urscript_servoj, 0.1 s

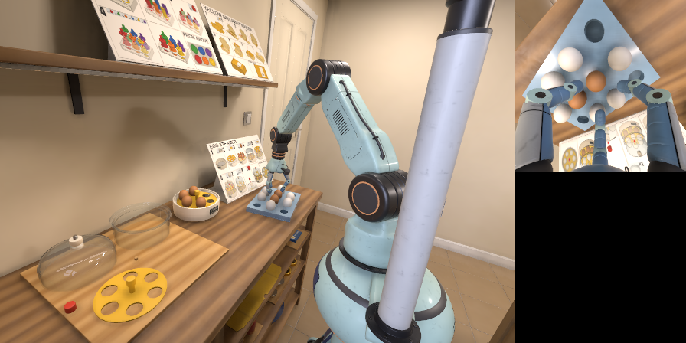R joints 37 35 99 4 42 -64, 413 -319 101, 1 0 -100, 92 40 1, 57, tips 0 -37 147, 31 18 146, -32 18 147. Torso joints 317. Base. Camera 21 619 540, 43 -83 -34, -87 -49 8
servoj([0.6527, 0.6193, 1.7225, 0.0744, 0.7313, -1.1189])
rq_move(153)
set_thumb([0.000, -0.037, 0.147])
set_index([0.031, 0.018, 0.146])
set_middle([-0.032, 0.018, 0.147])
set_torso([0.317])
set_base([0.000, 0.000, 0.0000])

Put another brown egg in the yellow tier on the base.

servoj([0.6653, 0.6385, 1.7271, 0.0786, 0.7087, -1.1391])
rq_move(152)
set_index([0.032, 0.019, 0.146])
set_middle([-0.033, 0.019, 0.146])
